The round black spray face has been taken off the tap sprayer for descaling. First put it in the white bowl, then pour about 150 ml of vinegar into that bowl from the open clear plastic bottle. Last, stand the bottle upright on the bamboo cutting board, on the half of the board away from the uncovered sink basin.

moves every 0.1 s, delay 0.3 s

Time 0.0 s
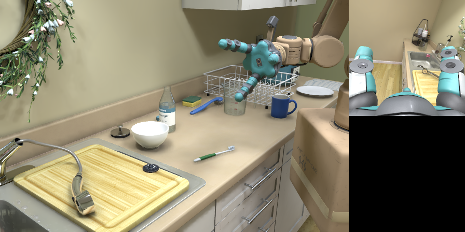C520 R545543465432507427433536565133t500420620i570540620m430540620e635460500

hold
R498500501500500499500t500504500i497498500m503498500
R496501503501501497500t500507500i494496500m506496500
R490503507503503494500t500510500i492495500m508495500
R485505510505505490500t500511499i491495499m509495499
R480507513507506487500t500511499i491495499m509495499
R478508515507506485500t500511499i491495499m509495499
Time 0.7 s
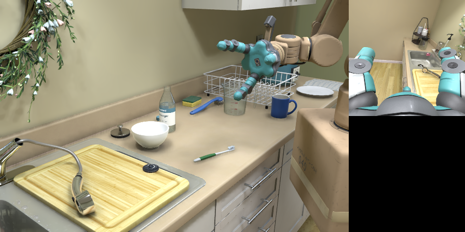C520 R544544466432510428435537566129t500425620i565537620m435537620e636460500

R476509516507507485500t500511500i491495500m509495500
R475510515508507485500t500511500i490494500m510494500
R475512515508507484500t500511500i490494500m510494500
R476513515508507484500t500511500i490494500m510494500
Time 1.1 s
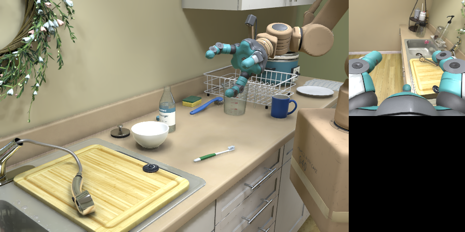C520 R536547471430530435448542575104t500438619i554531619m446531619e643460500

R476514516507507484500t500510500i490494500m510494500
R476515515507507485500t500506499i492495499m508495499
R475516515508507485500t500501500i499500500m501500500
R475517515508507484500t500502500i499499500m501499500
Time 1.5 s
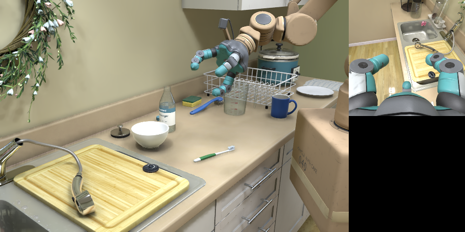C520 R526552477433550445464543583081t500450619i545526620m455526620e641460500

R475518515508507484500t500502500i496498499m504498499
R475520515508507484500t500511497i485491495m515491495
R476522515508507484500t500501500i499500500m501500500
R476523516508507485500t500503500i496498500m504498500
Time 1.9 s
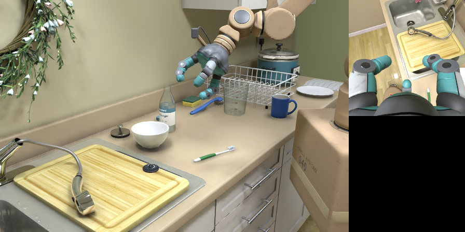C520 R514560484443571459484539591069t500456619i539523619m461523619e631461501

R475525516508507485500t500496502i506503502m494503502
R475527515507507484500
R475531515507506484500
R475534515508506485500
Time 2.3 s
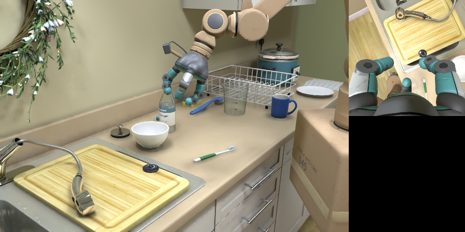C520 R504570491457587474501529596057t500460619i533519618m467519618e615464501

R476538515508506485500
R476542514508507485500
R478546513507506486500
R480549512506505488500
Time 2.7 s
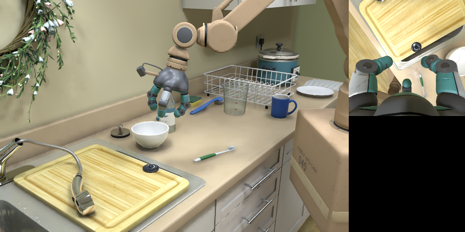C520 R493584497477596487515517597064t500458620i537521619m463521619e596473501

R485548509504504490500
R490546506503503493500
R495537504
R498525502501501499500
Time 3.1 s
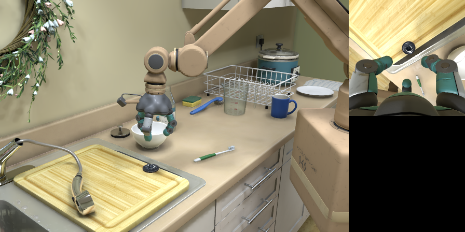C520 R484604502495600498526504597065t500458620i537521619m463521619e575489502

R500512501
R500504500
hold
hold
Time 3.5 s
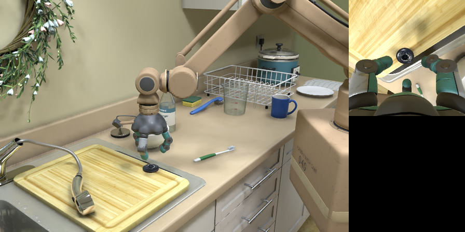C520 R482618504500600500528500596065t500458620i537521619m463521619e566501502

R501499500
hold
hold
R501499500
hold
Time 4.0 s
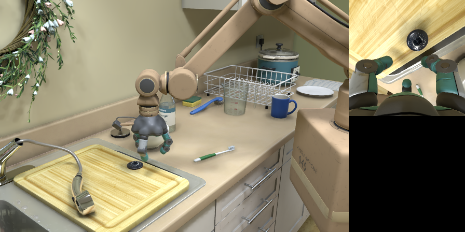C520 R482618504500600500528500596065t500458620i537521619m463521619e565502502

hold
R499500500
R495500502
R489501504
R480502507
R474503508
R476503507
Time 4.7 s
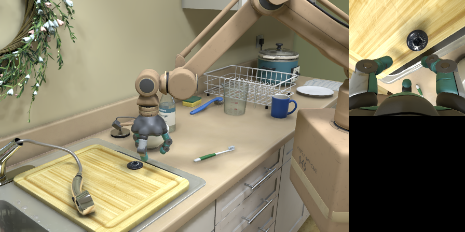C520 R482618504500600500528500596065t500458620i537521619m463521619e565503502

R484502505
R493500503
hold
hold
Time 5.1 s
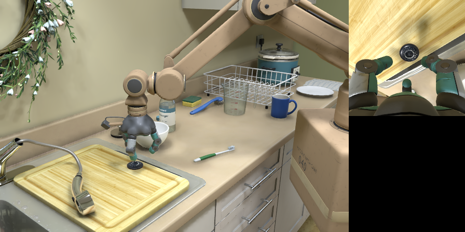C520 R472619507500600500528500596065t500458620i537521619m463521619e561510503

R500500500
R500501500
R500506500
R500512500
R500519501
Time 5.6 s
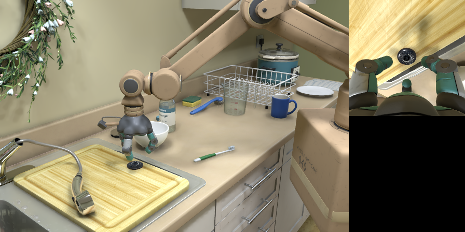C520 R470620508500600500528500596065t500458620i537521619m463521619e560511504

R500522501
R500518501
R500512501
R500505500
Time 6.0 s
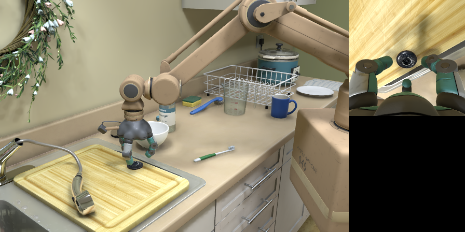C520 R470625508500600500528500596065t500458620i537521619m463521619e559515504

R500502500
hold
hold
Rt500504500i497499500m502499500
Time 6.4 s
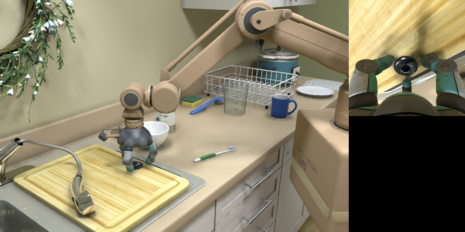C520 R470630508500600500528501596065t500458620i537521619m463521619e557518504

Rt500507500i494497500m505497500
Rt500510500i492495500m508495500
Rt500506499i496498500m508495500
Rt500506499i496498500m504498500
Rt500503500m502499500
Rt500508497i490494496m509495496
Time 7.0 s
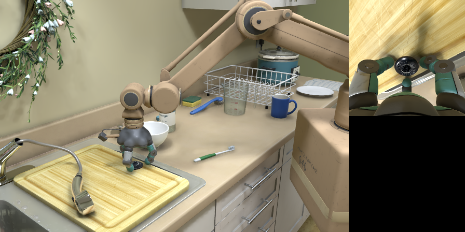C520 R470630508500600499528501596056t500462620i533519619m466519619e557518504

Rt500516492i480488488m519489488
Rt500514493i483490489m516490490
Rt500507497i489494494m511494494
R500499500i489493493
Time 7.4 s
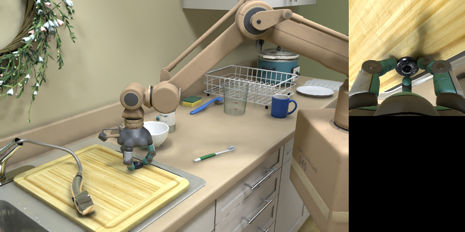C520 R470630508500600499528501596045t500467619i529517619m472516619e557518504

R500494500t500507497i488493493m512493493
R501483504500501501500
R502470510501504504500t500506497i489494494m511494494
R503463519501508508500t500505497i490494494m510494494
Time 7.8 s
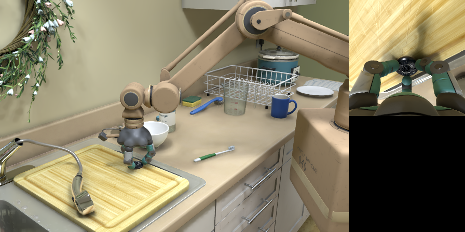C520 R470629508500600500528500596038t500472617i526515618m474515618e557518504

R504464528501512511500t500504498i491495495m508495495
R505470535500514512500i493496496m507496496
R505477540500514513500t500503499
R505483543501514513500m506496497
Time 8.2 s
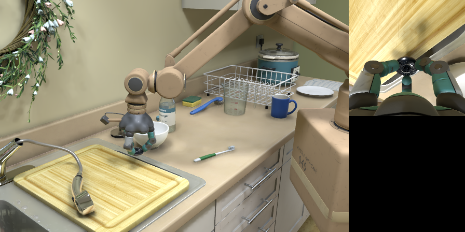C520 R470619512494600501534501594038t500472617i526515618m474515618e561509506

R506489546501514513500i494496497
R507494548501514513500t500502499m505497497
R506498550501515513500i495497497
R506502549501514512500i496498498m504498498
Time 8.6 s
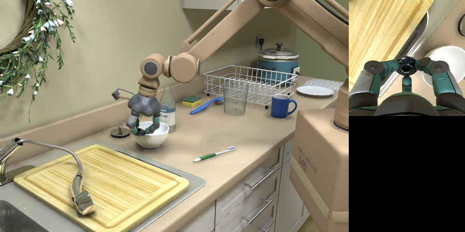C520 R472608531474597505553510584038t500471618i526515618m474515618e569498512

R506507545501513511500t500501500
R504512534501510509500m503498498
R502515519501505505500i497498498
R501512506
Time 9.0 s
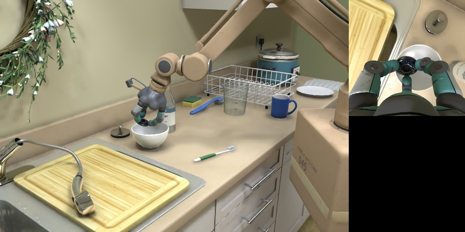C520 R474608549460591511565519573038t500471618i526515618m474515618e573495520

R501506501t500500499i498499499m502499499
hold
hold
Rt500501500i496498498m504498498
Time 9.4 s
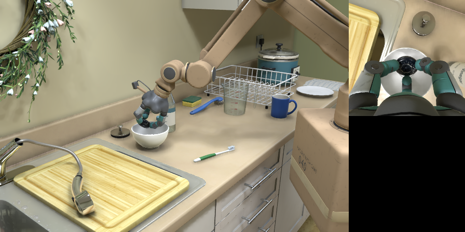C520 R475613559454587516570525567038t500471618i526515618m474515618e572498525

R500502499t500504498i493496496m507496496
R500506499t500505498i492495495m508495495
R500512500t500504498i492496496m507496496
R500520500i493496496
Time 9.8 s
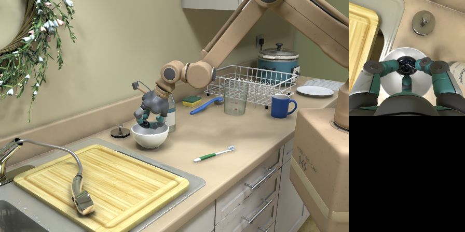C520 R475614559454588516570524567038t500471617i526515618m474515618e572499525

R500523500
R500520499
R500514499
R501510499
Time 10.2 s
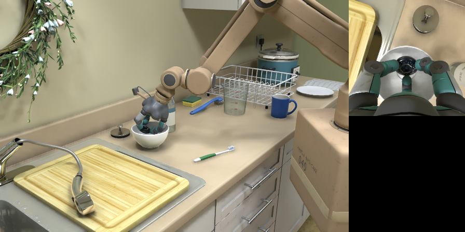C520 R475620558454587516570524567038t500471617i526515618m474515618e569502526

R501507500t500503499
Rm506496497
hold
Ri494496497
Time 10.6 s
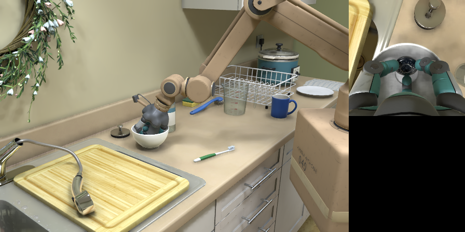C520 R475626558454587516570524567038t500471617i526515618m474515618e567507526

Ri494497497
R500499500t500502499i495497497m504497497
Rt500497500i500500499m500500499
R500498500t500492502i506503501m494503501
Rt500491502i507504502m493504502
R500497500i507504502m493504502
R501494500
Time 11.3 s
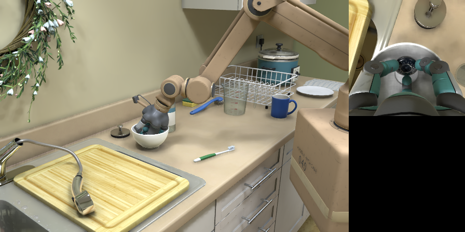C520 R475627558454588516570524567039t500471618i526515618m474515618e566508527

R501488500i504502500
R501481500i504502500m498501500
R500478500i502501500
R500480500i500500501
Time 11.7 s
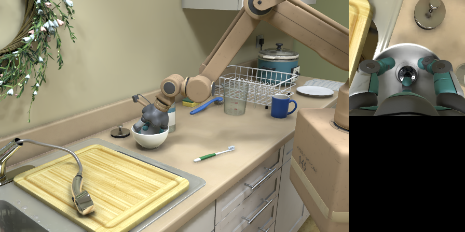C520 R475625558454588516570524567053t500462619i531518619m468518619e567507526

R500486500i499500500
hold
hold
hold
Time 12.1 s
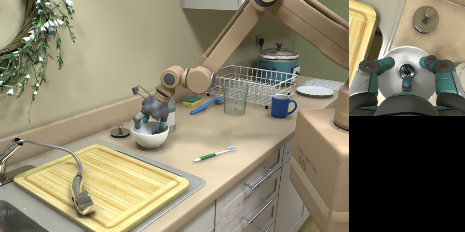C520 R475617558454588516570524567057t500462620i534520619m466519619e570501525

hold
R501492500501499501500t500498500i502501500m499501500
R502483500502497503500t500494500i505503500m496502500
R505469499504495505500t500491500i508504500m493504500
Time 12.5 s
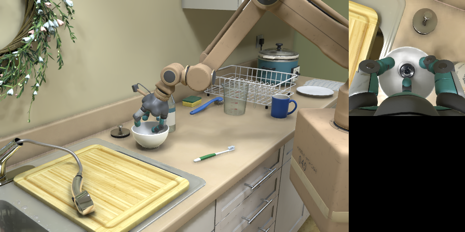C520 R475616558454588516570524567056t500462620i533519619m466519619e571500525

R507459500505492507500t500489500i509505500m491505500
R513457505507489509500t500489500i510506500m490506500
R519462513508488511500t500488500i511506500m489506500
R525474522508487512500t500488500i511506500m489507500
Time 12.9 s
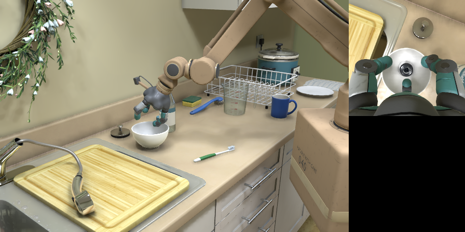C520 R476607558449585516565525572067t500455620i538522619m462522620e574495524

R529486529508487512500t500488500i511506500m489507500
R531493533509487511500t500488500i511506500m489507500
R532496534509487511500t500489500i511506500m489506500
R531500533509487511500t500489500i511506500m489506500
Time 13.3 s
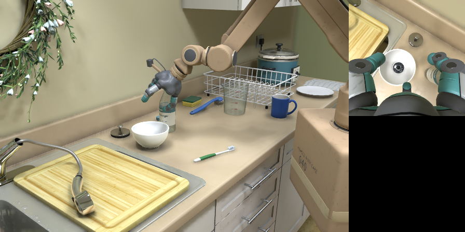C520 R485593565434574514547525585095t500441620i550529620m451529620e586484525

R528505533508487512500t500489500i511506500m489506500
R525512533508487511500t500491500i509505500m491505500
R522518533509487511500
R519524533509487511500
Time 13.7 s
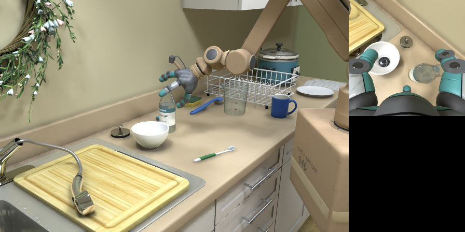C520 R498592578421560509526520595124t500427620i562536620m437536620e592484535

R516529532508486511500t500499500
R513534530508487510500
R510535526507489509500
R506528519505492506500
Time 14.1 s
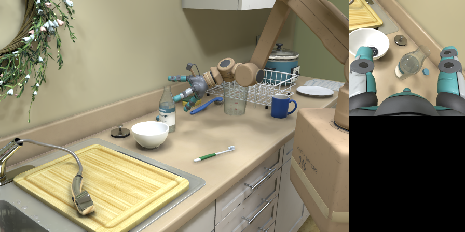C520 R506600592411545499505510599133t500420620i570540620m430540620e592494551

R503518512504495504500
R501508505502497502500
hold
hold
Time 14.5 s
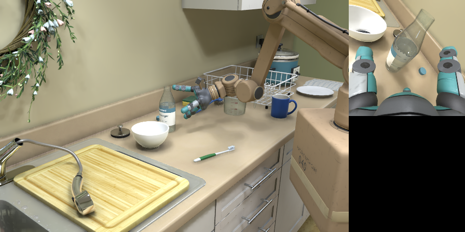C520 R510613602407535490490501599133t500420620i570540620m430540620e592513566

hold
hold
R500500500
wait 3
R495501499t500503500i497498500m503498500
R489504498t500507500i494497500m506496500
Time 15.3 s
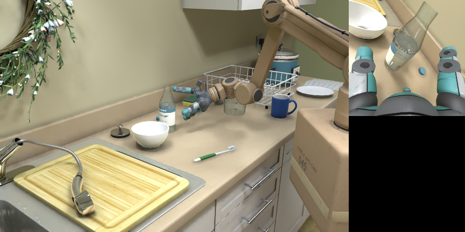C520 R510614603407534489488500599133t500420620i570540620m430540620e592516567

R479507497t500510499i492495499m508495499
R471509495t500510499i492495499m508495499
R468510495t500510499i492495499m508495499
R471510495t500510500i492495500m509495500
R479508497t500511500i491495500m509495500
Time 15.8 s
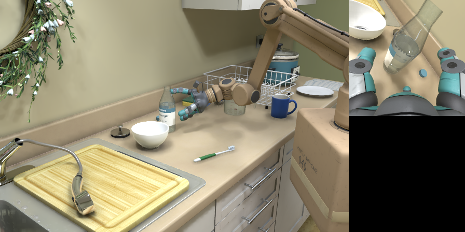C520 R505616602407534489488500599126t500426620i563536621m437536621e589518567

R486505498t500511500i491495500m510494500
R494504498t500512500i491495500m510494500
R498504499t500498500i491495500m510494500
R500504500i490494500m504498500
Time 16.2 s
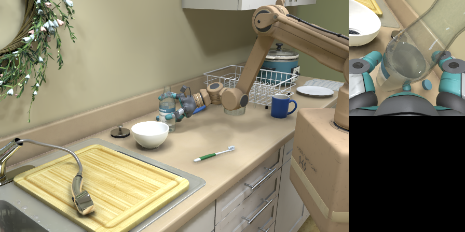C520 R494620601407534488488500599105t500437620i555532620m445532620e583524564

R500504500t500502500i498499500m500500499
R500504499t500511499i496498499m504497499
Rt500516498i490494497m512493497
R500502500t500516497i486492495m517490495
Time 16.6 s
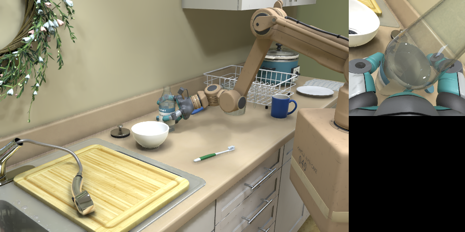C520 R492622600407534489488500599086t500442620i544525620m456526620e582526564

hold
R501502501t500517497i491495497m520489494
R501502501t500517497i494497499
Ri495498499
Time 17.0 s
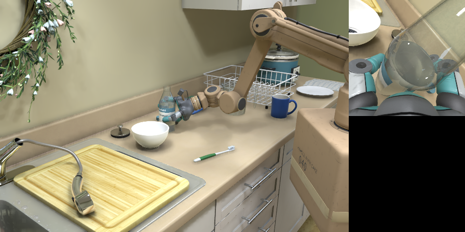C520 R491623600407534489488500599077t500447619i537522619m457525619e582527564

Rm517490495
hold
hold
hold
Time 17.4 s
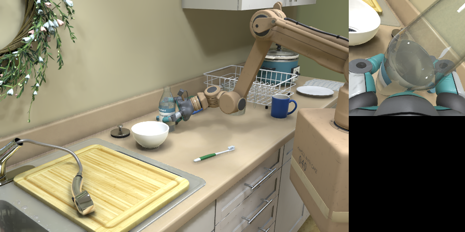C520 R491623600407534489488500599071t500448619i532519617m459524619e582527564

hold
Ri495499499m516489495
Ri495499499m516489495
Ri495499499m516488495
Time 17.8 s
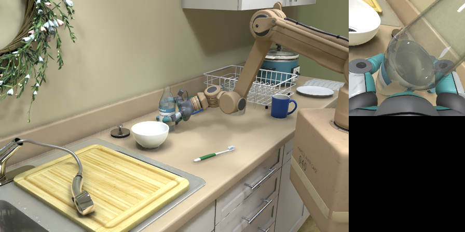C520 R492623600407534489488500599071t500447619i532519617m459524619e582527564

Ri495499499m516488495
Ri495499499m516488495
R500497501i495499499m515488495
R500492501501500500500i495500498m515488494
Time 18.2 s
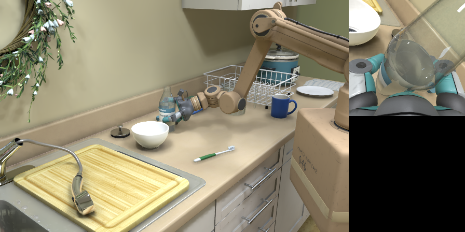C520 R492623600407534489488500599070t500447619i532518618m459524619e582527564

R501488500505499498500i496500499m516487494
R502486498508499496500i496500499m517487494
R502487497511498494500i496500499m517486493
R501488497513498493500i496501499m517486493
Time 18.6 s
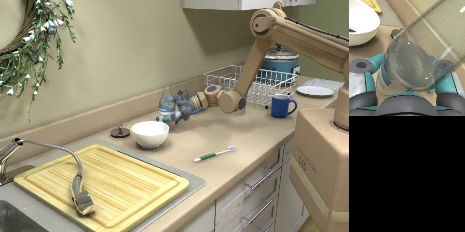C520 R491622600407534489488500599070t500448619i532518618m459524619e582526564

R502488497514497493500i496501499m516486493
R502487496514497493500i497501499m516486494
R502487496513498494500i497501499m516486494
R501488497511499495500i497501499m516486494
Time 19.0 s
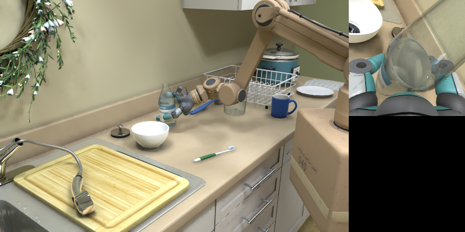C520 R492618599410543493485485598070t500448619i532518618m459524619e583518560

R501491498508499496500i497501499m516486494
R501494499505499497500i497501500m516486494
R501496499i497502500m516486494
Ri497502500m516486494
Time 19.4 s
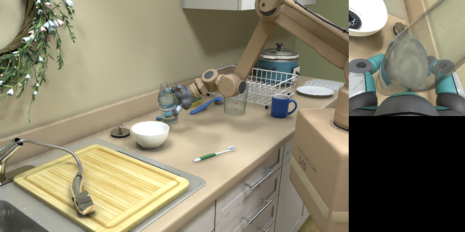C520 R492614598414551498480470593070t500448619i532518618m459524619e584509556

Ri497502499m516485493
Ri497502499m516485493
R501499500500500499500i497502499m516485493
R501500499503500498500i498502500m515485494
